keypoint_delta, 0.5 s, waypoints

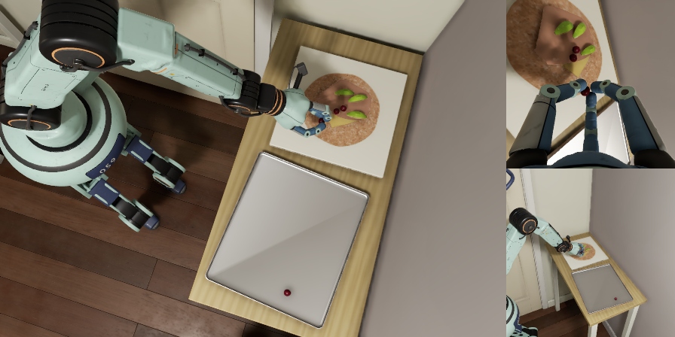R 166 951 371, 77 64 0, 32 -38 -87, 10, tips 0 -16 147, 7 4 145, -12 8 147. Base. Camera 1036, 0 97 25, 100 0 0

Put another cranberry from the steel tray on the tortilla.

R534531569501495506497503525t500504499i500500500m503495498
